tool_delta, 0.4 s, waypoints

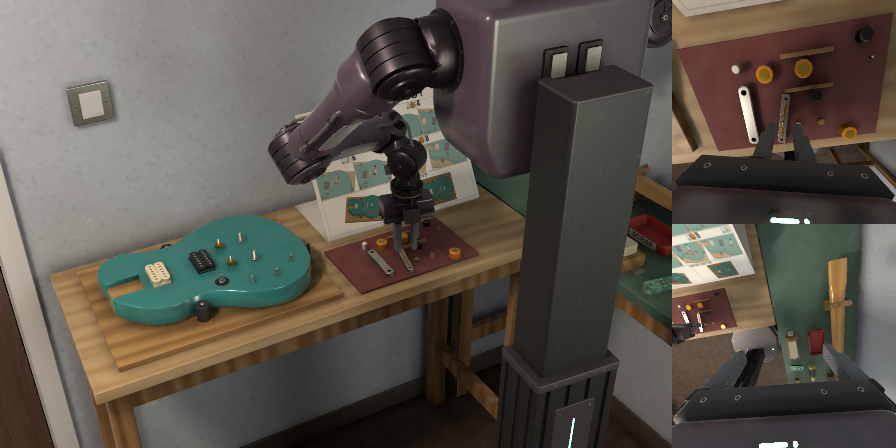R 489 637 1672, 0 100 0, 93 0 37, 110. L 118 989 1513, 0 100 0, 97 0 24, 25. Base. Camera 1045, -2 52 85, 100 3 0

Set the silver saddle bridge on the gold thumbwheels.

R500500500500500500500 L511499516499500501500 B500500500
